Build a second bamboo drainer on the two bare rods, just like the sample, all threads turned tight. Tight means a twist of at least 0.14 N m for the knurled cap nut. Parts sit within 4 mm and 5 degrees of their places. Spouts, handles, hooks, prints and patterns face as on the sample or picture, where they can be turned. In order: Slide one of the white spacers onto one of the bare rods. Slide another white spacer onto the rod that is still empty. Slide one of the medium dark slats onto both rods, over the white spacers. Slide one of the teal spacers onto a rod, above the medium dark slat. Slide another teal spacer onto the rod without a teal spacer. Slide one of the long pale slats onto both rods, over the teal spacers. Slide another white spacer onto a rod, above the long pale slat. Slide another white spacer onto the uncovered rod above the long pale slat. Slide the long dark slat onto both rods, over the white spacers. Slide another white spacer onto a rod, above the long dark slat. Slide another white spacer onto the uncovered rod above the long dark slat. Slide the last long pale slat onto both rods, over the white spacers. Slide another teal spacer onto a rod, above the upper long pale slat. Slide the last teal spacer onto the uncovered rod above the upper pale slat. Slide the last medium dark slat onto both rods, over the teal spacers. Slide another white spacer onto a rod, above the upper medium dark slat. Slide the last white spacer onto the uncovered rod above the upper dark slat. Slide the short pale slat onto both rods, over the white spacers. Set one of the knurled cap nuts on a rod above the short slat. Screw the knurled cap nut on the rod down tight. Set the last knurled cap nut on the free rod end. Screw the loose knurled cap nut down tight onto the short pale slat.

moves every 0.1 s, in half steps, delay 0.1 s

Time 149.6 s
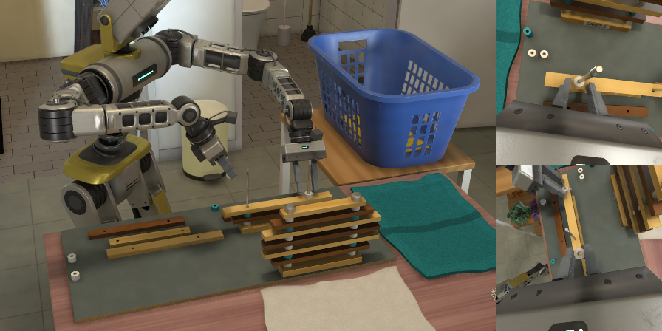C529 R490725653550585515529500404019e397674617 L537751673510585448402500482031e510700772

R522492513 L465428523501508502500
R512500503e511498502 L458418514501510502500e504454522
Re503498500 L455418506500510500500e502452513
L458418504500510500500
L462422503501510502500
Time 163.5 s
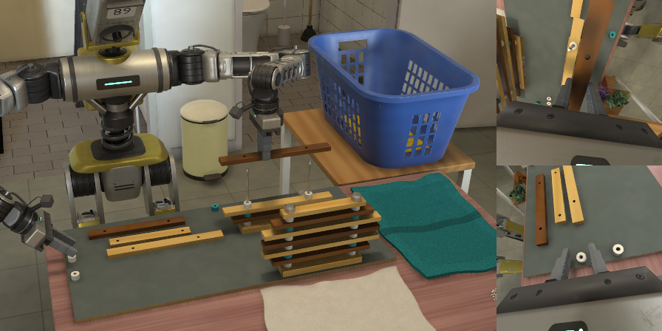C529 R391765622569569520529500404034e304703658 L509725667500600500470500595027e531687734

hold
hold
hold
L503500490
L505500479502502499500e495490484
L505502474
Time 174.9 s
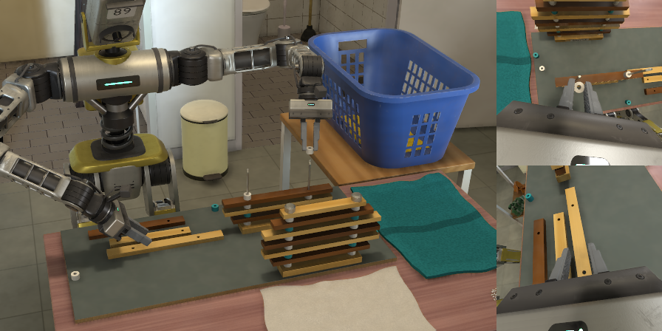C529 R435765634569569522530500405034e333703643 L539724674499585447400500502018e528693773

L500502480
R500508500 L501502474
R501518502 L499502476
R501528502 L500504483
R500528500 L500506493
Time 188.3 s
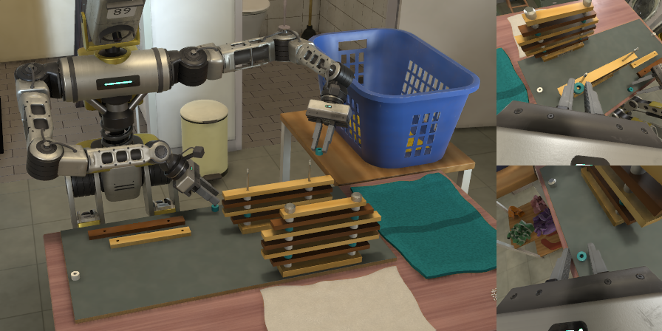C529 R477765681572569507509500400033e373716647 L542724675471570434409500541019e527689776

L485494486
L496498491
L499500496
hold
hold
R500500500500502500500 L496500491
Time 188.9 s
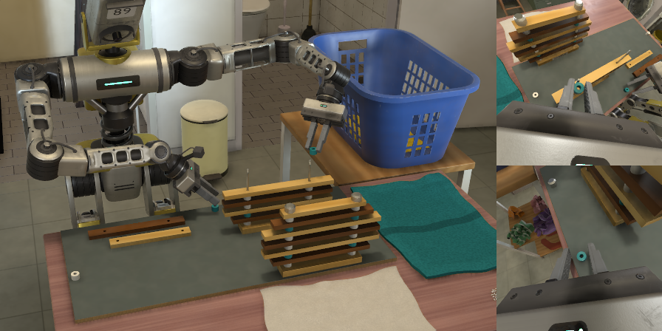C529 R477765681572569507509500400033e373716647 L540723673470569435409500542019e527690775

L491502482
L491502477
L492502479
L494504485
L497506492
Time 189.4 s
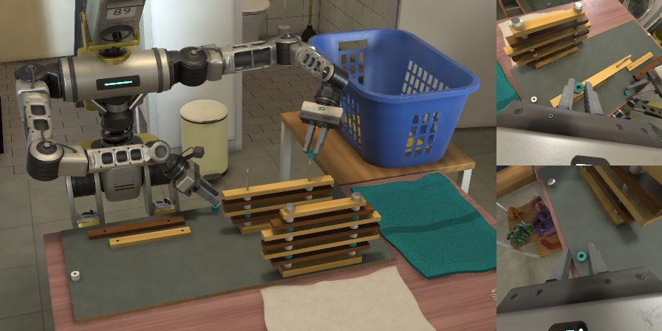C529 R477765681572569506508500400033e373717647 L538724669470569435409500542019e528691771

L499510498
L498514501
L500520500
L500528500
L500542500
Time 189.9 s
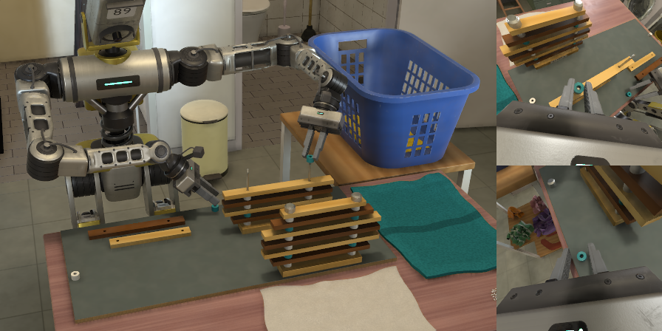C529 R477765681572569506508500400033e373717647 L538727668470569435409500542019e528691771

R500502500 L501550502
R500510500 L500548500
R501520502 L500538500
R503526500e505506504 L500526500
R500528500e504508505 L500514500
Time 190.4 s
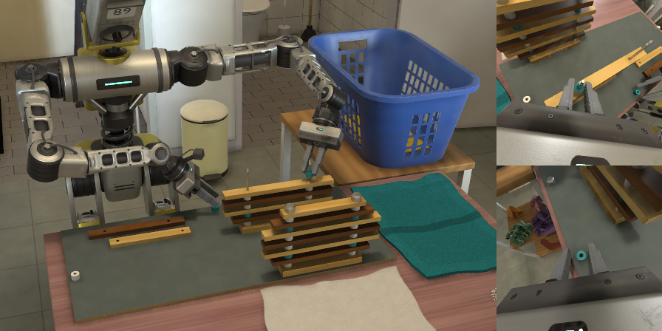C529 R478768681572569506508500400033e374718648 L538739668470569435409500542019e529692771

R500520500e501510504 L500508500
R500512500500500500481e500508503 L500504500500500500512
Re500502500
R500500500
hold
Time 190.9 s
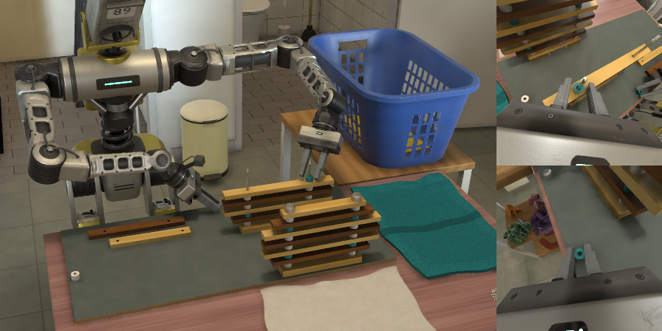C529 R478772681572569506508500400018e374720648 L538741668470569435409500542031e529692771

R499498498
R499498498500500500494
hold
hold
hold
L506496511
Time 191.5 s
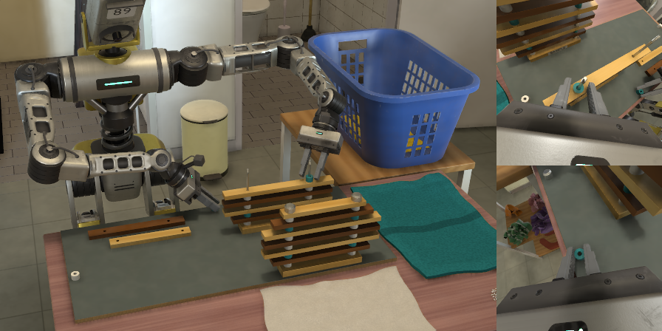C529 R478771681572569506508500400018e374720648 L538741668470569435409500542031e529692771

R500498500 L511490522
R501490502 L511478524503502500500
R500478500 L506466518503504500500
R504458495 L492454489505508496500
R505440486 L475448456506512495500
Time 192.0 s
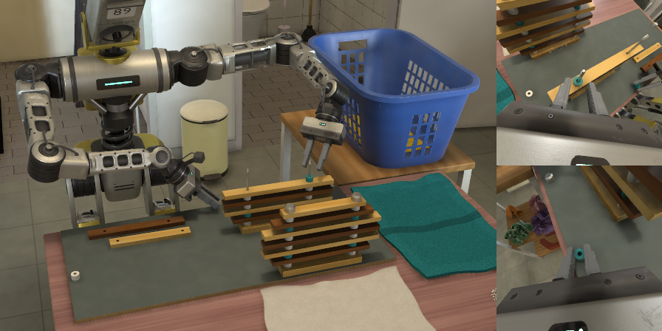C529 R478768681572569506508500400018e374718648 L540735673469571436410500544031e528690773

R511426474 L464452437509512496500
R516418461 L463460433509512496500
R520416453e504430489 L464474434508512494500
R522416446 L468486439506510495500
R525416447 L470502445505508496500
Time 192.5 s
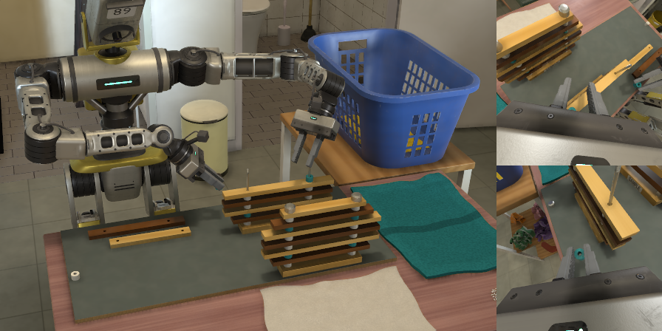C529 R482745670572569506508500400018e375700644 L530724654465577447416500555031e532698752

R524420448 L472518451505508496500
R523424451 L475534456506510495500
R527432455 L479548461506510495500e496510454
R531448467 L481564467506510495500
R532464479 L484574472505510494500
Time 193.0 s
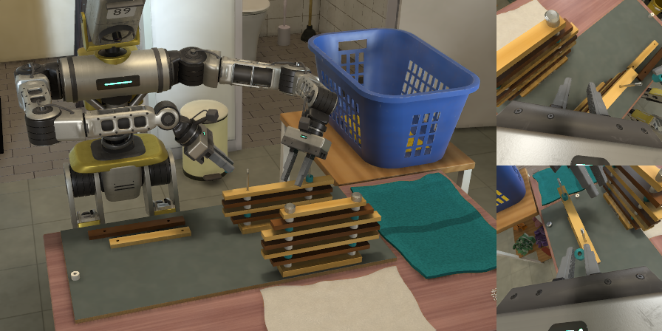C529 R490726658572569506508500400018e379691645 L524734643464581455422500562031e531702738

R527482490 L486576478505512494500
R520494497 L490566483506510495500
L493548488505506496500
R503500500 L497528492502504496500
L498512497
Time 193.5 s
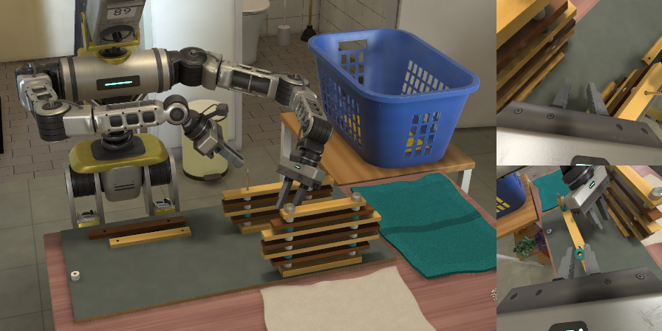C529 R494723657572569506508500400018e383691647 L521749639464585461426500568031e530707731

L499504498500500500500
hold
R500500500
R503500500
R510500500
R520502503
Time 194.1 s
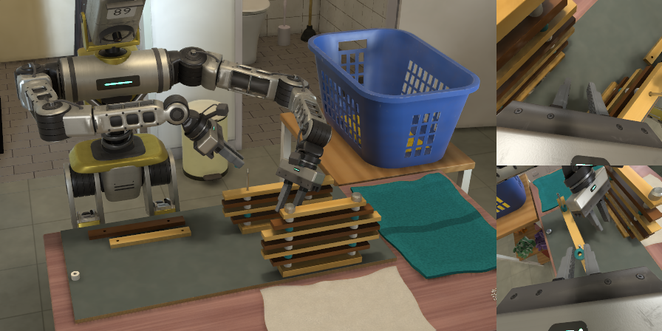C529 R494723657572569506508500400018e384691648 L521750638464585461427500568031e529707731

R524502502
R524504502
R517506500
R510508500
R502510499
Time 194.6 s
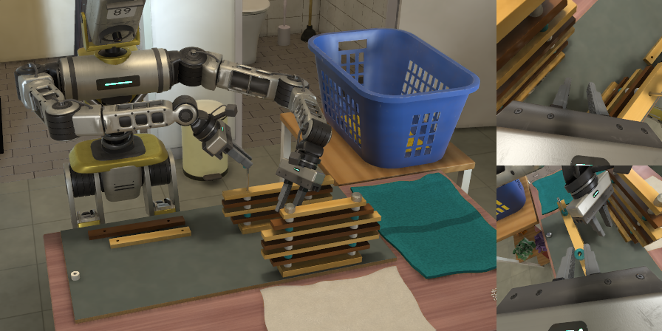C529 R500724657572569506508500400018e389692650 L521750638464585461427500568031e529707731

R500514500
R500520500
R500528500
R500542500
R500550500
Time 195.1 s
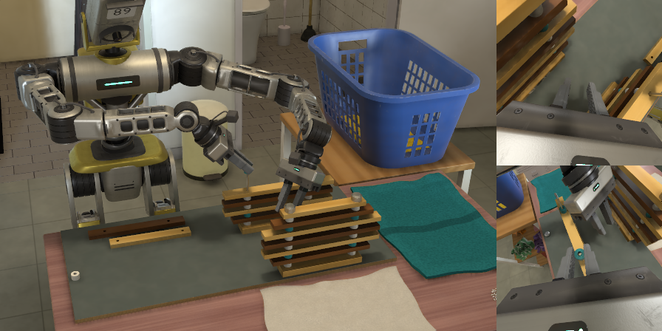C529 R500730657572569506508500400018e388695650 L521750638464585461427500568031e529707731

R500548500
R500540500
R500524500
R500514500
R500506500
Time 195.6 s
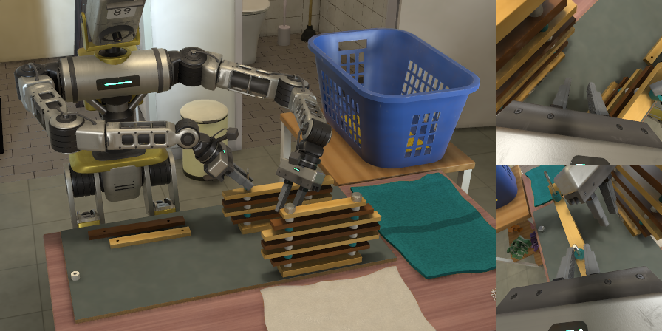C529 R500740658572569506508500400018e389700650 L521750638464585461427500568031e529707731

R500504500500500500513
hold
hold
hold
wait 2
R489496498
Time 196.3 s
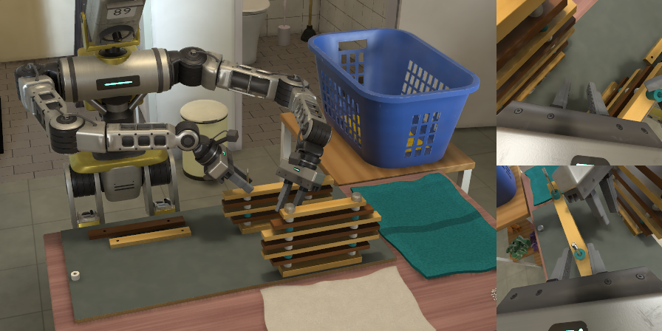C529 R500741657572569506508500400031e389700650 L521750638464585461427500568031e529707731

R475492496 L501498502
R453488490 L500486500502502499500
R434490484501498502500 L500470500503504498500
R417498472 L498448501504506495500
R410510462e411500474 L498428501507510492500
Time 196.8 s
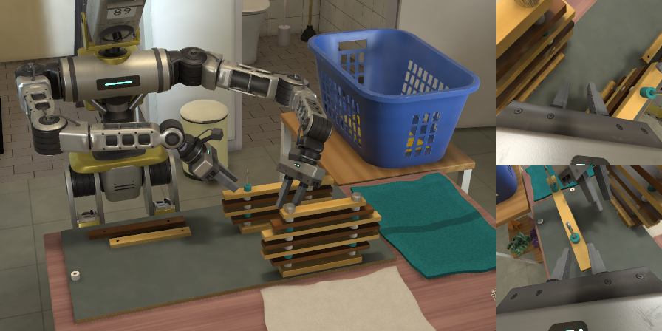C529 R486739653572570506509500400031e375699644 L521744638465586464428500570031e529705729

R407518454500500500500 L491420504508510491500
R407520452500500500503 L481426504507510492500
R408522453 L462444508507510492500
R410522452 L443462514507510492511
R410524449 L425486520508510491500
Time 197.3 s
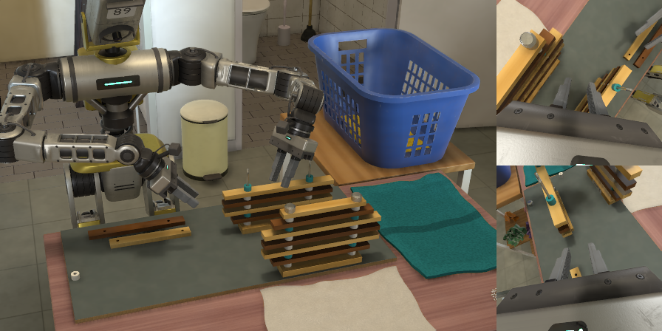C529 R463744642572569506509500400034e354701641 L515728640468590472435500576031e529699725

R410522449 L412508522508512491500
R409522450 L405526523507514490500
R409522450 L401538524509514488500
R409522450 L399546525509514488500
R410524449 L402548525509514488500
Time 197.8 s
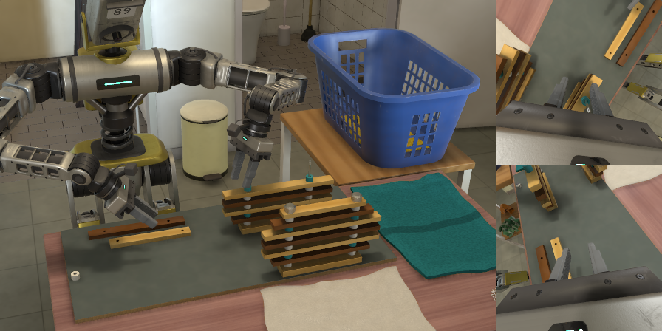C529 R439750628572569506509500400034e332706644 L490733646475595483444500583042e528700722

R412522451e443506524 L403550524509514488500
R409522450 L403550524508514487500
R409522450 L403550524506514488500e470510450
R409524450 L405550523506514488500
R413524452 L405548523506514488500
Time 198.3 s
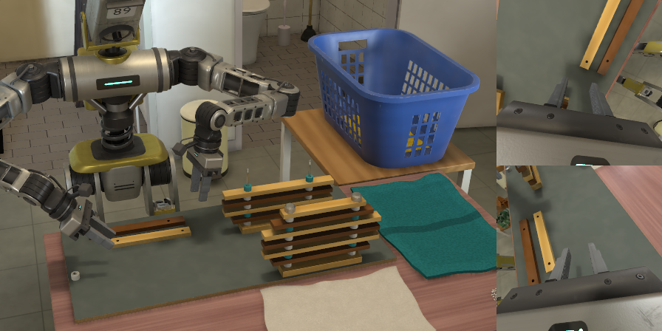C529 R412756613572569506509500400034e315710652 L461748653486599493457500590042e520704707

R420526455 L406550524505514486500
R436528463 L408550523505514486500
R454528474 L412550522506512488500
R475526486 L429548518504510489500
R491520494 L448544511501508492500
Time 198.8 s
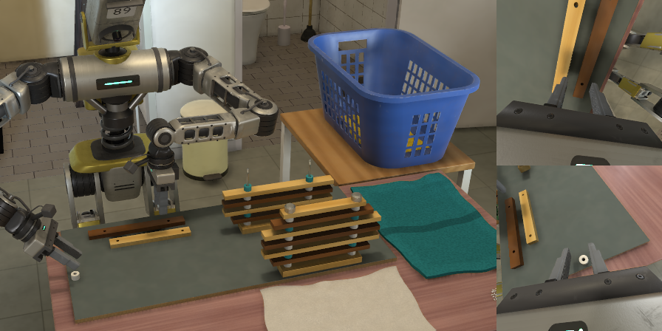C529 R397763604572569507509500400034e311713655 L438761658497600499468500595042e504710691

R500512500 L472534506501506494500
L490524503
L498512501
L500504500
R500500500
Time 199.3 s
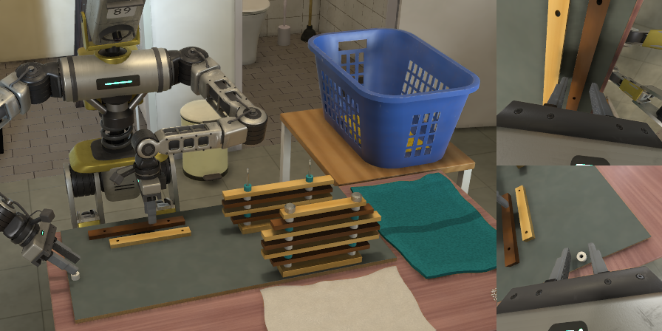C529 R397765604572570506509500400034e312713655 L434767659500600500470500595042e500713689

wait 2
L502510499
L502522499
L503528500
L500528500
L500520500
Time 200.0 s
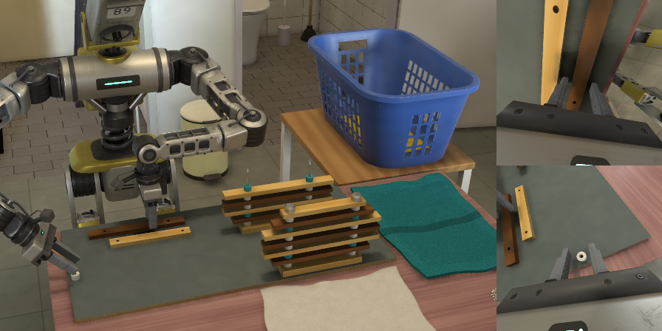C529 R397765604572570506509500400034e312713655 L434772659500600500470500595042e500715690

L500510500500500500476
hold
hold
hold
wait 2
L500488500
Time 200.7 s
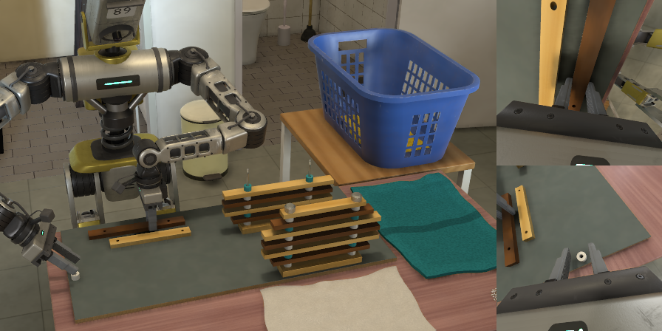C529 R397765604572570506509500400034e312713655 L434773659500600500470500595027e499716690

L502474499
L513456501
L529444506
L556440511
L579446516
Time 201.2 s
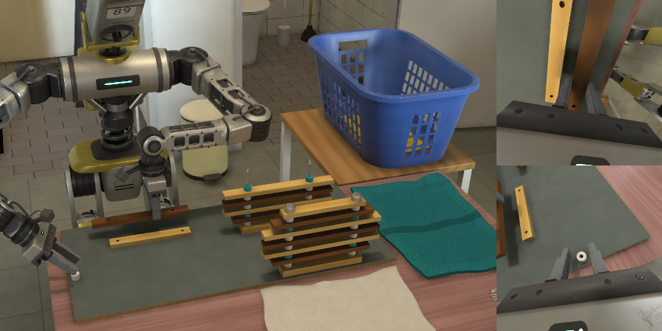C529 R396765604572569506509500400034e312713655 L441762660500600500470500595027e505710692

L590452518
L596458519
L596460519
L596460519
L596460519
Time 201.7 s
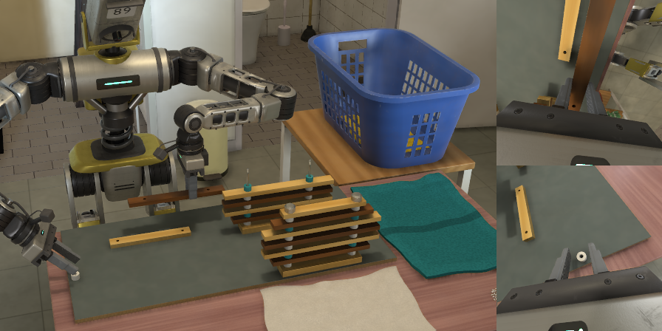C529 R397765604572570506509500400034e312713655 L466750666500600500470500595027e522703711

L596460519
L596460519
L596460519
L596460519
L597460518
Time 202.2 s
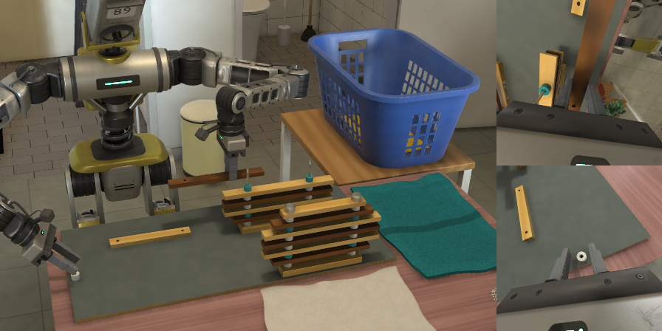C529 R397765604572570506509500400034e312713655 L492739671500600500470500595027e530697731

L596460519
L595460517
L593460516
L589462509
L573470498
